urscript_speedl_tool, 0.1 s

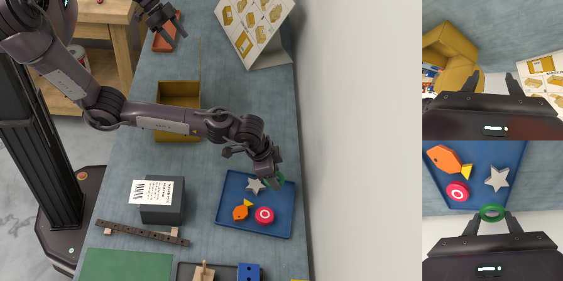R 195 932 652, 43 90 -2, 4 0 100, 56. L -97 862 1183, 63 70 -35, 48 0 88, 60. Base. Camera 1020, 1 77 64, 100 -2 0

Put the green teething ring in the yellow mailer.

speedl(in_tool([0.171, 0.074, -0.127, -0.07, 0.01, -0.08]), a=5) # right
rq_move(148) # right
speedl(in_tool([0.000, 0.000, 0.000, 0.00, 0.00, 0.00]), a=5) # left
rq_move(116) # left
set_base([0.000, 0.000, 0.00])
